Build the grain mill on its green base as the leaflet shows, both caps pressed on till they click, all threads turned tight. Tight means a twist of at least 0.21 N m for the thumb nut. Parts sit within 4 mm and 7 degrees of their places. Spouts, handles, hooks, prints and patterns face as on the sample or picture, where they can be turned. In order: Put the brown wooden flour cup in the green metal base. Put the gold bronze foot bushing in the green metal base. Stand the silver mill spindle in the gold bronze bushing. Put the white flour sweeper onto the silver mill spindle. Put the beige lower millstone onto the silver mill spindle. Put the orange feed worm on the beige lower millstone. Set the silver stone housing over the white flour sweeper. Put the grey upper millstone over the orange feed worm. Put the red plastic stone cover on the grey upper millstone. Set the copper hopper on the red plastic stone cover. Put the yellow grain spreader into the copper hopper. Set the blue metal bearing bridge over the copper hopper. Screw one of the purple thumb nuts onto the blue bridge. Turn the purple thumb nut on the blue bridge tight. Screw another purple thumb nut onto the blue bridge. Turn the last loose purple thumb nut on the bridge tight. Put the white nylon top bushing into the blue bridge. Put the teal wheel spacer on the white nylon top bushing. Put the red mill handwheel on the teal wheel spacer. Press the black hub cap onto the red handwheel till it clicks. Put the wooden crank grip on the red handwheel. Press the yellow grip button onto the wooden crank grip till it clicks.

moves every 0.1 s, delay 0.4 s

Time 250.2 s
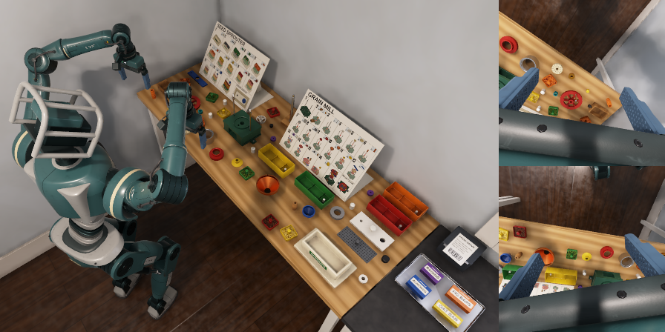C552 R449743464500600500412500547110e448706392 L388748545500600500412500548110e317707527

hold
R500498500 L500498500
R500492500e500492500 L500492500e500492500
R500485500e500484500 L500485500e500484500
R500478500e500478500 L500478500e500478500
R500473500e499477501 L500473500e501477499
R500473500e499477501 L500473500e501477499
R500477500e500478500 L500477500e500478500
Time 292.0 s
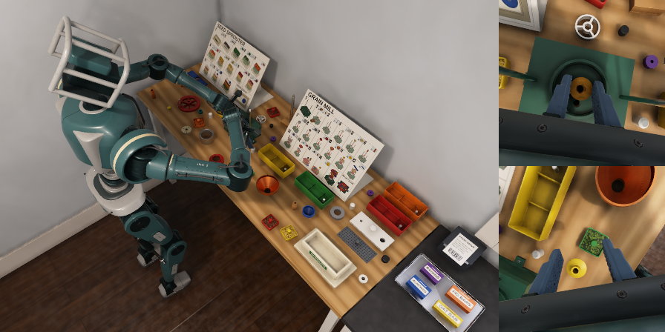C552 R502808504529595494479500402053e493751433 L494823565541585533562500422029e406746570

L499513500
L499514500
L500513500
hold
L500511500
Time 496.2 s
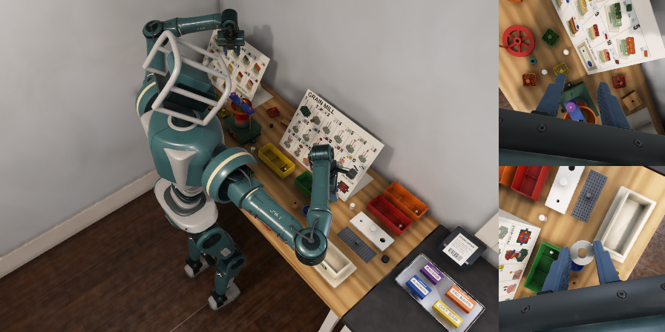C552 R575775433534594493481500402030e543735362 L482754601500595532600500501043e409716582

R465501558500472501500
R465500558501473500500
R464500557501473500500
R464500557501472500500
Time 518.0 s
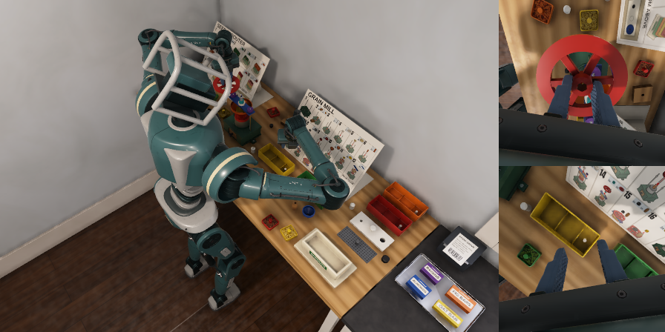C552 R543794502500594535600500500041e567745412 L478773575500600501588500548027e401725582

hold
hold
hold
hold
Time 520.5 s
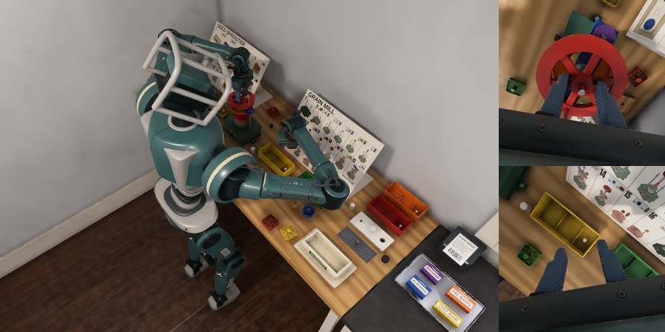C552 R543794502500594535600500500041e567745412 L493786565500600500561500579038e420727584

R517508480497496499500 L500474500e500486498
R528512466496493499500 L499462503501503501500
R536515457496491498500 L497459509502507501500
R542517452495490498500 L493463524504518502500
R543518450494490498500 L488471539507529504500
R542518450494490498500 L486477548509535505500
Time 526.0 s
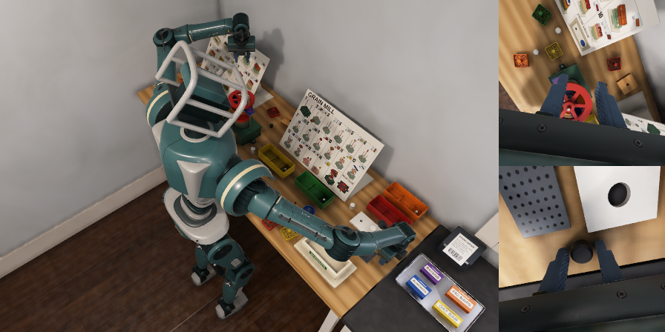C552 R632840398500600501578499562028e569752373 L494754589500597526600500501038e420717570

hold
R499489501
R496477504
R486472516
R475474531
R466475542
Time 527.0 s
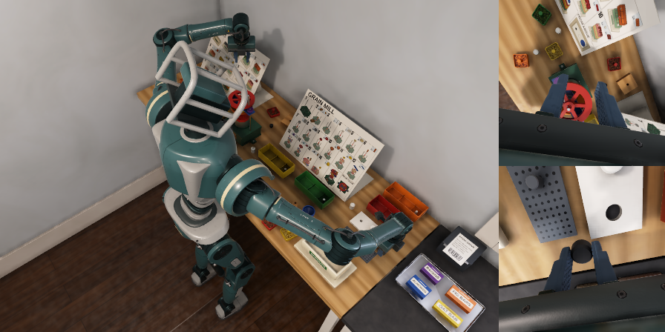C552 R626830405500600501578499562027e567747367 L494754589500597526600500501038e420717570

R460475548e508496513
R460474547e510495517
R461475547
R461476547
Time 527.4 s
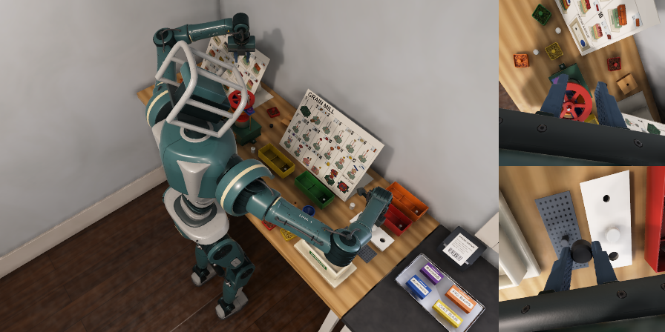C552 R608818426501600500578499562027e567744367 L494754589500597526600500501038e420717570

R461475548
R461474547
R461474547
R461475547
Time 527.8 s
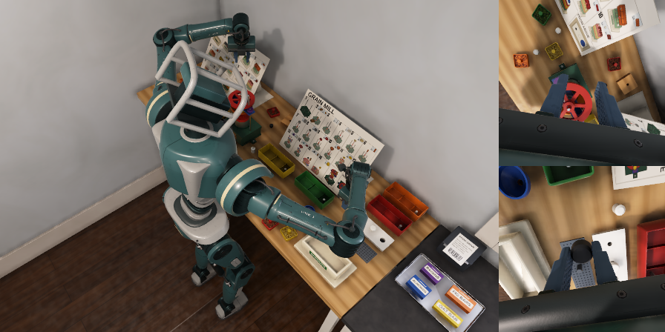C552 R594809443501600500578499562027e571743373 L494754589500597526600500501038e420717570

R460475547e508493552
R460475547e505491554
R461475547e501490556
R461475547e497489556
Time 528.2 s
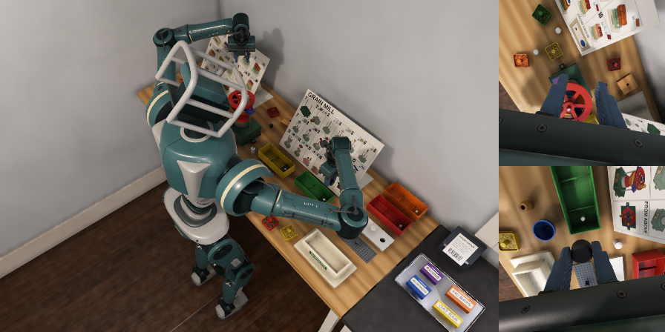C552 R576797465500600500578500562027e577743393 L494754589500597526600500501038e420717570

R461474548e492487558
R461475548e488487557
R461475547e482486557
R461475547e478483553
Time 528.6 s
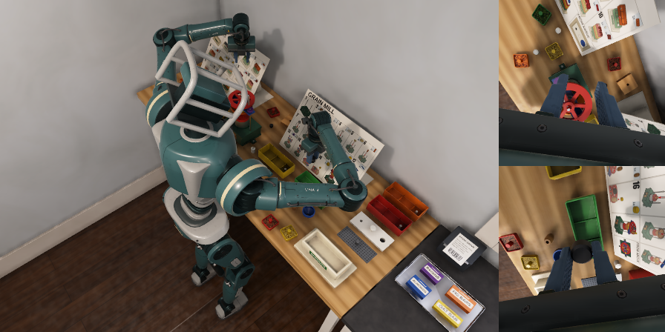C552 R560786485500600500578500562027e578739416 L494754589500597526600500501038e420717570

R461475547e473483552
R460475547
R461474547
R462476545
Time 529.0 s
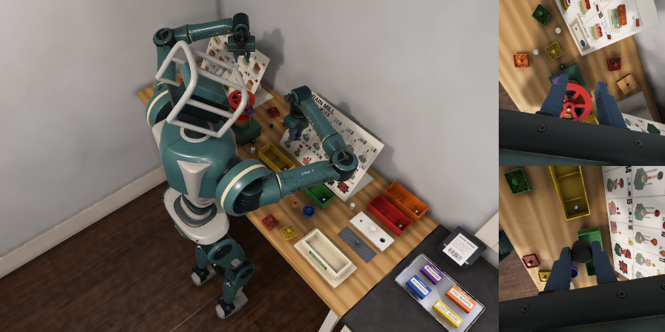C552 R543776505500600499578500562027e571732440 L494754589500597526600500501038e420717571

R465477542e457475537
R472482533e463477527
R481488523e473485517
R491494512
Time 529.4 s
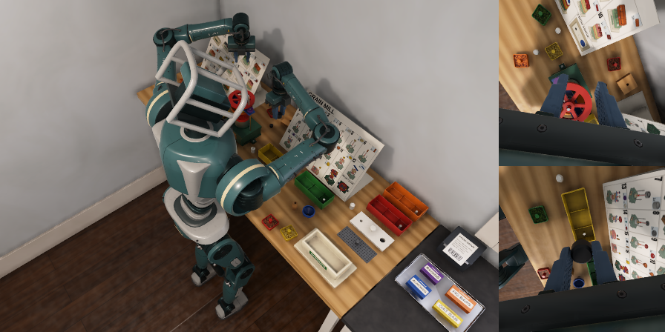C552 R527765524500600499578501562027e556725461 L494754589500597526600500501038e420717570

hold
hold
hold
B500502500
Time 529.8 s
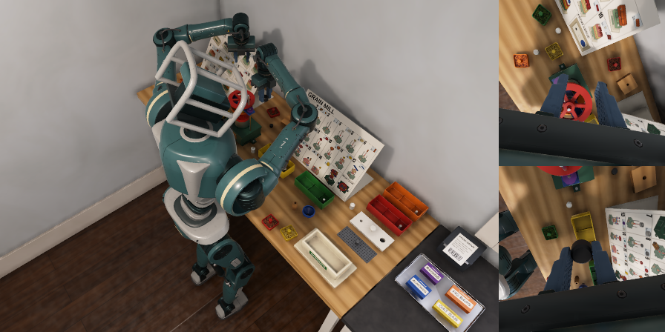C552 R517759536500600499578501562027e545719468 L493754589500597526600500501038e420717570

B500507500
B499514500
B499521500
B499527500
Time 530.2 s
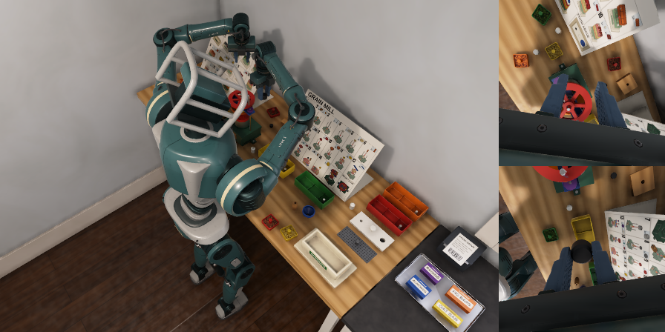C552 R516758537500600500578500562027e544718469 L494754589500597526600500501038e420717570

B499531499
B499534499
B499535499
B499534500
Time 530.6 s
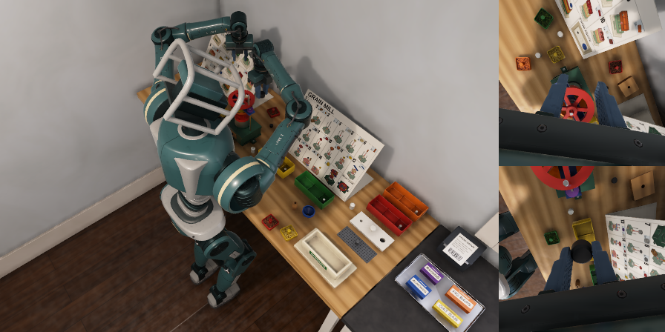C552 R512758542500600500578500562027e539718475 L489754593500597526600500501038e415717576

B499531500
B499526500
B499521500
B500514500
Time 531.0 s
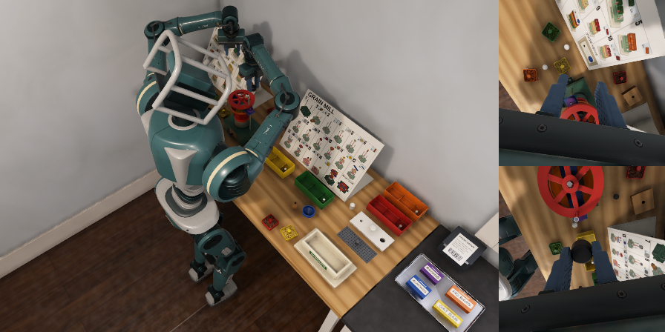C552 R503758553500600500578500562027e529718486 L480754604500597526600500500038e406717587

B500507500
hold
hold
hold
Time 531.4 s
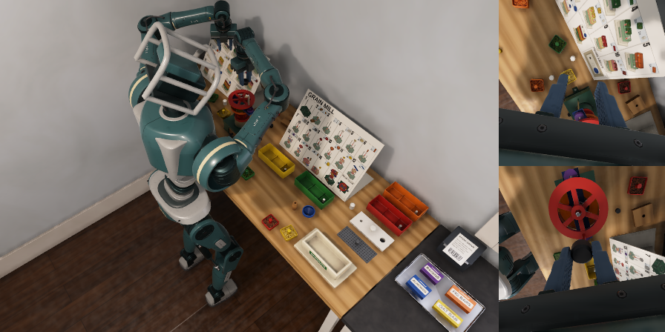C552 R497758560500600500578500562027e524718492 L474754612500597526600500501038e401717593

hold
hold
hold
hold
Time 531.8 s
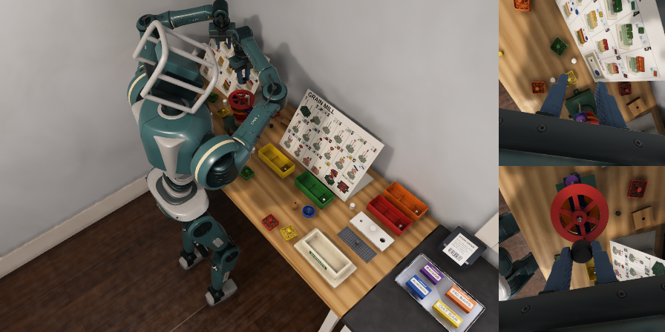C552 R496758561500600500578500562027e523718493 L473754613500597526600500501038e400717595

R500509500
R500519500
R500531500
R500537500
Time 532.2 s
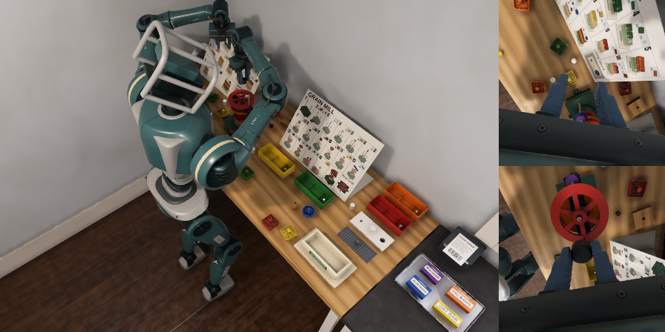C552 R496758561500600500578500562027e523718493 L473754613500597526600500501038e400717595

R500533500
R501523500
R500512500
hold
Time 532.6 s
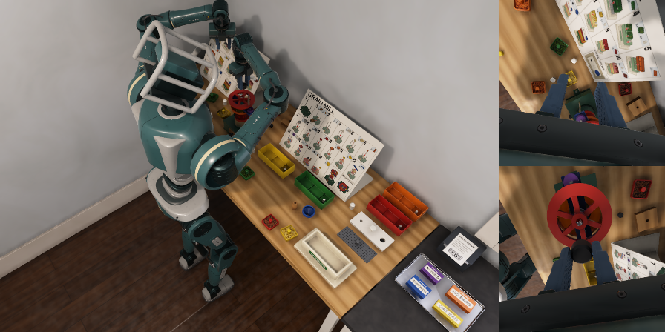C552 R496767561500600500578500562027e524722493 L473754613500597526600500501038e400717595

hold
hold
R495500506
R491501511
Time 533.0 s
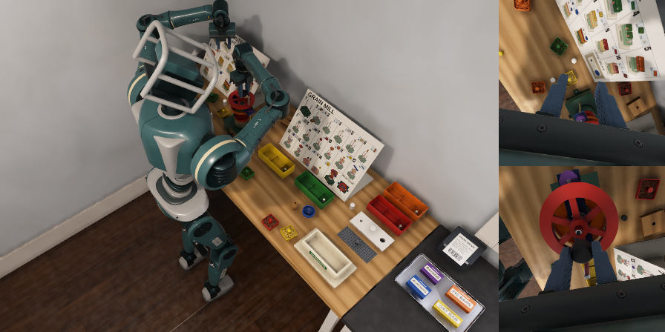C552 R496776561500600500578500562027e526727493 L473754613500597526600500501038e400717595

R491504510
R496506505
R499505502
hold
hold
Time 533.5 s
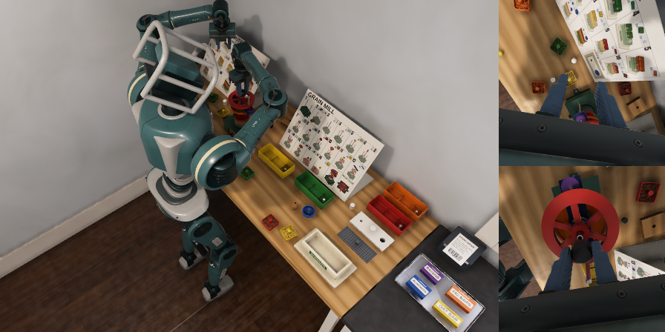C552 R493776564500600500578500562027e522728496 L473754613500597526600500501038e400717595

hold
R500501500
R500502500
R500504500
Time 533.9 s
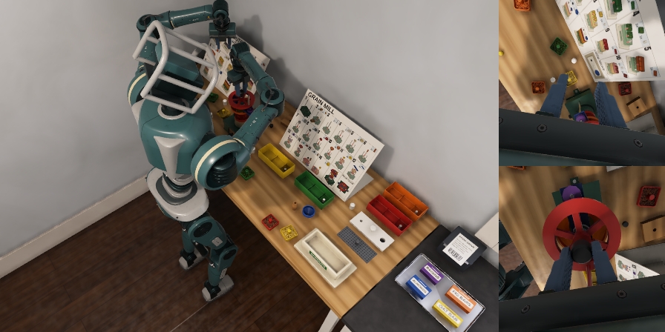C552 R493778565500600500578500562027e521728496 L473754613500597526600500501038e400717595

R500504500
R500505500
R500504500
hold
R500501500
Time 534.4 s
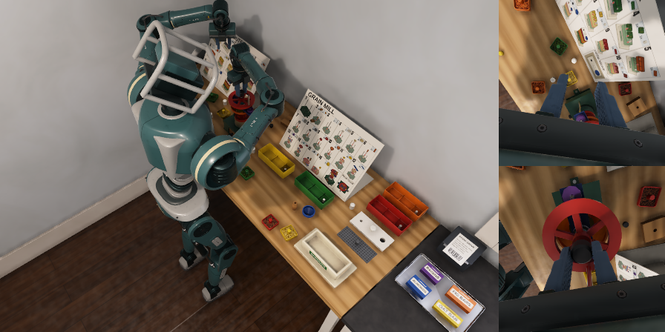C552 R493779565500600500578500562027e521729496 L473754613500597526600500501038e400717595

hold
hold
R500503500
R500506500
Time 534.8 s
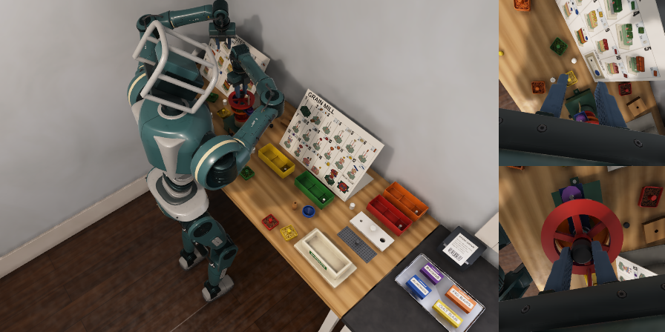C552 R493780565500600500578500562027e522729496 L473754613500597526600500501038e400717595

R500508500
R500509499
R500512499
R501514500
R501515500
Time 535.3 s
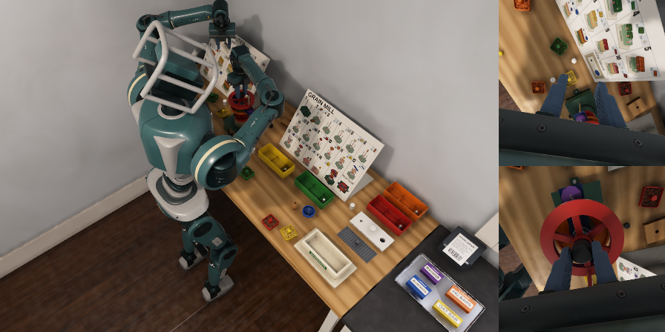C552 R493781565500600500578500562027e522730496 L473754613500597526600500501038e400717595

hold
hold
hold
R500508499
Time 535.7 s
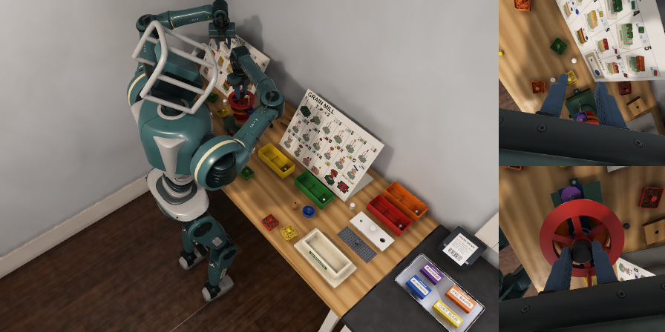C552 R493782565500600501578500562027e522731496 L473754613500597526600500501038e400717595

R500504499
R500500500
R500497499
hold
R500497499
